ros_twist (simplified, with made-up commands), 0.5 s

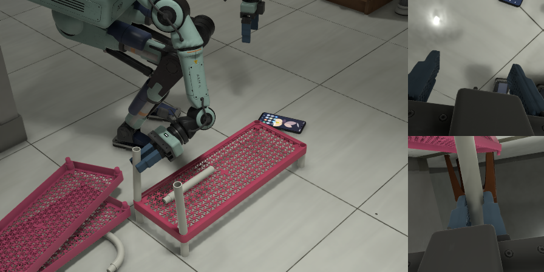R 162 -423 212, -57 -76 -31, 81 -59 -3, 21. L 294 265 296, 0 0 -100, 0 -100 0, 94. Camera 756 -1550 1222, -27 76 -59, 95 32 -3

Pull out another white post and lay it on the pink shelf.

right_twist: {linear: {x: 0.004, y: 0.002, z: 0.058}, angular: {x: 0.00, y: 0.00, z: 0.00}}
right_gripper: {position: 0.000}
left_twist: {linear: {x: 0.000, y: 0.000, z: 0.000}, angular: {x: 0.00, y: 0.00, z: 0.00}}
left_gripper: {position: 0.094}
